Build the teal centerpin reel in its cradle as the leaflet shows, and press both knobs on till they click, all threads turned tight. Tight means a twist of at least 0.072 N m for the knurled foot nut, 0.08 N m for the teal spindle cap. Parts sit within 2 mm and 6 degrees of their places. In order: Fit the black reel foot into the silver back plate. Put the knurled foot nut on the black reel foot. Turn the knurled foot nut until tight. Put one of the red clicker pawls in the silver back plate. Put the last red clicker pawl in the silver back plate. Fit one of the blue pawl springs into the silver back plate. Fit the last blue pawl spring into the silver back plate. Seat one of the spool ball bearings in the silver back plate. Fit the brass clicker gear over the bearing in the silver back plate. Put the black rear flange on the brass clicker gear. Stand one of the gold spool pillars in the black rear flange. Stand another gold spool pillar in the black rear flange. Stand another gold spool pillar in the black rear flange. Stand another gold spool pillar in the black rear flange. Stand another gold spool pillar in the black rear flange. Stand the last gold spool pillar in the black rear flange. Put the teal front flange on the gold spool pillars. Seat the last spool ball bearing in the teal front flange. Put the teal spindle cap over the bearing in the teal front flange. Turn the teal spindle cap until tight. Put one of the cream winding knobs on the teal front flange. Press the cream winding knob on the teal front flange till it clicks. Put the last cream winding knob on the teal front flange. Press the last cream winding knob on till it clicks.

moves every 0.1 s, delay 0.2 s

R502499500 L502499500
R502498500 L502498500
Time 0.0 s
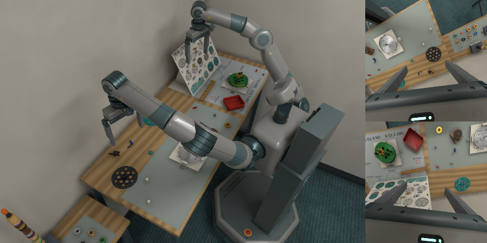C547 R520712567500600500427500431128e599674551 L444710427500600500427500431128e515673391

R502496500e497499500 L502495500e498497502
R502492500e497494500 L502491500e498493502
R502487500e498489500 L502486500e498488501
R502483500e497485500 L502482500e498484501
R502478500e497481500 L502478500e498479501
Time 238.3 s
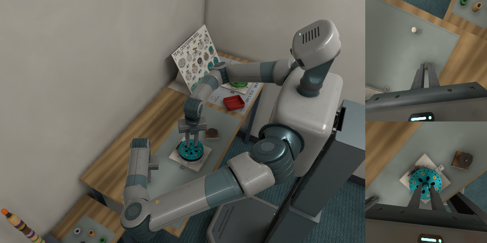C547 R511763455500600500599500515027e552708528 L457783416500600500400500499012e470698333

R530490579 L540462540499513500500
R532507586 L550465551499517500500
R533518587 L557471557499521500500
R532523586e579495546 L559475559500523500500e492498566
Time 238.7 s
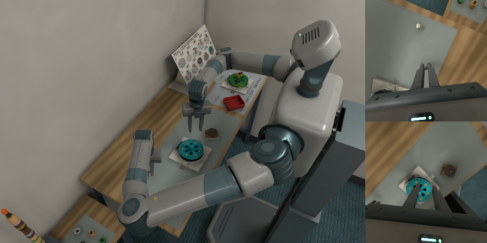C547 R517751472499600500599501515045e561696544 L463773422500600500400500505012e468695337

R531522583e578492539 L561479560500523499500
R529519578501500500500e572489532 L561482561500523499500
R524513565 L559488559500520499500
R519508549 L554494555500517500500
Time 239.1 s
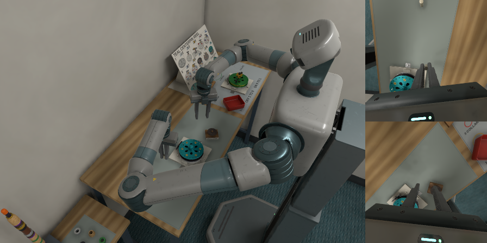C547 R527758499500600499599500515045e586694560 L480765440499600500404499528012e465695357

R512503529 L541503541501512500500
L527509526501508500500
L514510512
hold
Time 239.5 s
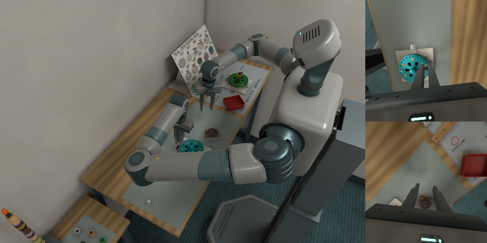C547 R534761516500600499599500515045e603691566 L498762457500600499411500546012e467696379

hold
L502500500
hold
hold
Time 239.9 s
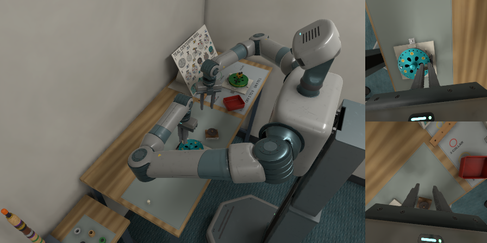C547 R534761517500600500599500515045e604691566 L501765461500600500413500549012e468698382

hold
hold
R499499498 L500499497
R499499497 L499500496
hold
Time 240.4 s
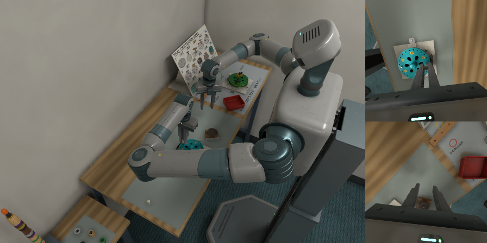C547 R534761518500600500599500515045e604691566 L501765461500600500413500549012e468698383

hold
hold
hold
L501501499
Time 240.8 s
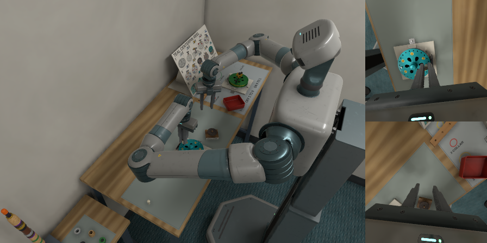C547 R534761517500600500599500515045e603691566 L501765460500600500413500549012e468698382

L501503499
L501507499
L501509499
L501511499
L500511499
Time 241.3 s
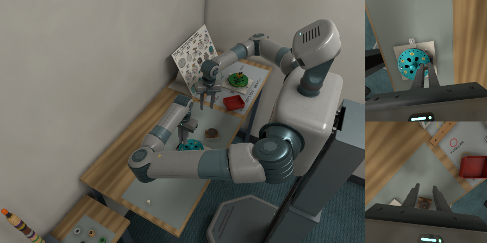C547 R534761517500600500599500515045e603691566 L501766460500600500413500549012e468699382

hold
hold
hold
L501500498
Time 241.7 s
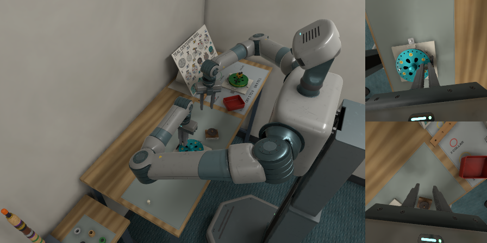C547 R534761517500600500599500515045e603691566 L501769460500600500413500549012e469701382

hold
hold
L500500498500500500510
L500500499500500500508
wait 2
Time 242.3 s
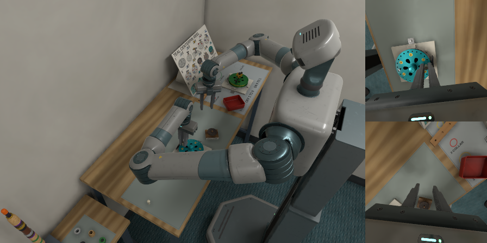C547 R534761517500600500599500515045e603691566 L501770460500600500413500549022e469701382

L501498499
L501493499
L501487499
L501482499
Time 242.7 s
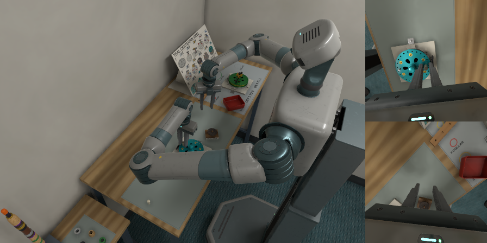C547 R534761517500600500599500515045e603691566 L501770460500600500413500549020e469701382

L501481499
L501486499
L500492498
L500496498
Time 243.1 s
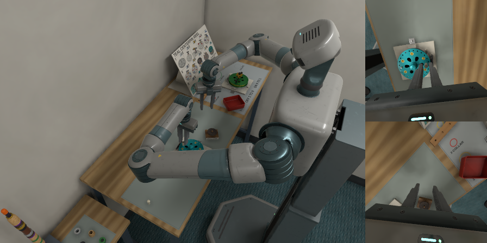C547 R534761517500600500599500515045e603691566 L501765460500600500413500549020e468699382

L500498498500500500487
hold
hold
hold
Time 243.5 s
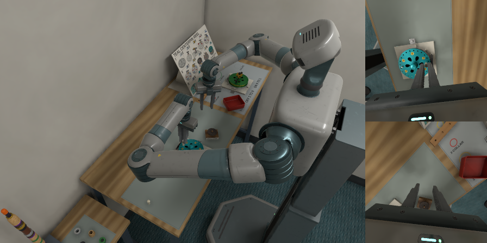C547 R534761517500600500599500515045e603691566 L501764460500600500413500549004e468698382

L501500499
L500503499
L500507499
L500511499
L501512499
L501514498
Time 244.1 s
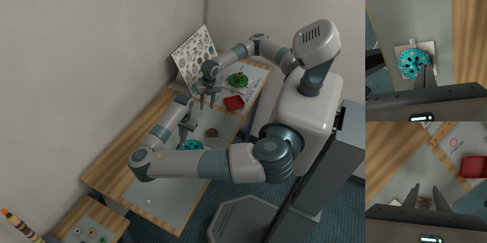C547 R534761517500600500599500515045e603691566 L501765460500600500413500549004e468698382

L501517498
hold
hold
L501510498
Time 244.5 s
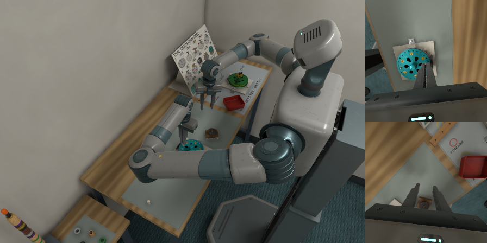C547 R534761517500600500599500515045e603691566 L501766461499600501413499549004e468699382

L501504497
L501498497
L501492498
L502491498
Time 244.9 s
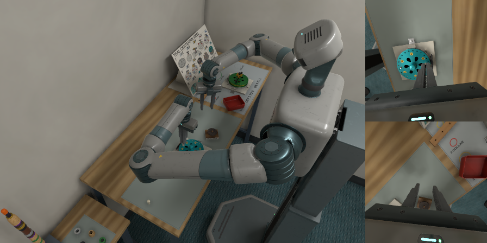C547 R534761517500600500599500515045e603691566 L501766461500600500413499549004e468699382

hold
hold
hold
L500499499
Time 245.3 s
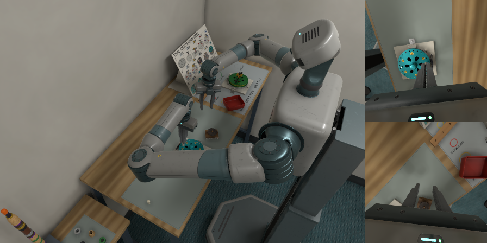C547 R533761517500600500599500515045e603691566 L501764460500600500413500549004e468698382

hold
hold
hold
L501499499500500500519
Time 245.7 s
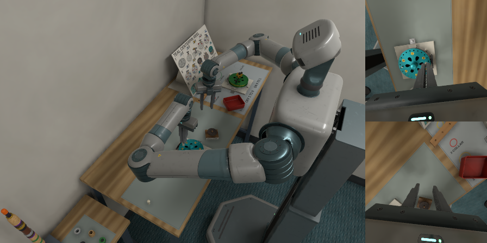C547 R534761517500600500599500515045e603691566 L501764460500600500413500549004e468698382

hold
L500499499
hold
L500502499
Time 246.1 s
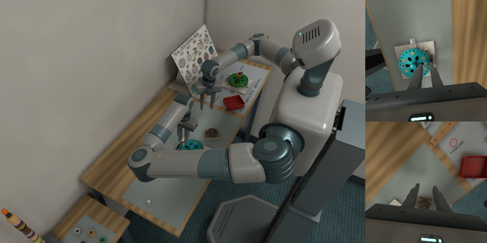C547 R534761517500600500599500515045e603691566 L501764460500600500413500549023e468698382

L500508498
L501514498
L501517498
L501515499
hold
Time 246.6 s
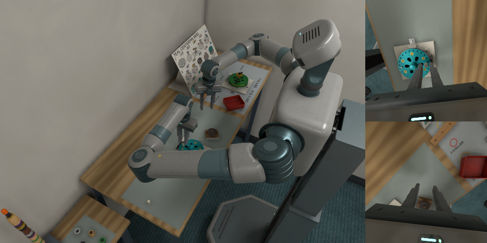C547 R534761517500600500599500515045e603691566 L501766460500600500413500549023e468699382

hold
hold
hold
L500500498500500500477
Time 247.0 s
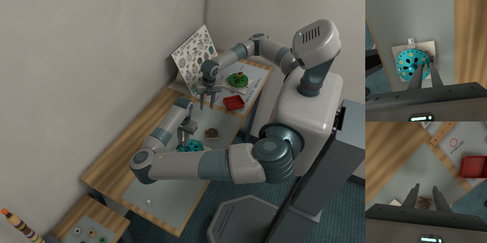C547 R534761517500600500599500515045e603691566 L501769460500600500413500549023e469701382

hold
hold
L500499499
L500498499
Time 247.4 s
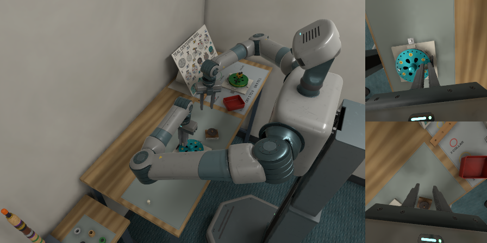C547 R534761517500600500599500515045e603691566 L501770460500600500413500549012e469701382

L500496499
L500495499
hold
hold
hold
